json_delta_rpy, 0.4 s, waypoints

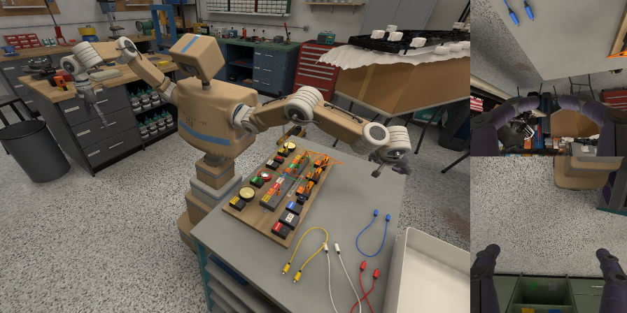R 430 -290 1112, 2 0 -100, 0 100 0, 126, tips 0 -74 146, 0 74 147. L -66 798 1064, -65 16 -74, -24 -97 0, 22, tips 0 20 130, 0 -19 131. Base. Camera 736 703 1551, -64 -48 -60, -60 80 0

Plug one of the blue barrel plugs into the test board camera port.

{"right": {"position": {"x": 0.0, "y": 0.3, "z": 0.0}, "index": {"index_x": 0.0, "index_y": -0.1, "index_z": 0.0}}, "left": {"position": {"x": -8.6, "y": 38.0, "z": -149.3}, "rotation": {"roll": -2.8, "pitch": -11.8, "yaw": 1.2}, "index": {"index_x": 0.0, "index_y": -0.1, "index_z": 0.6}}}
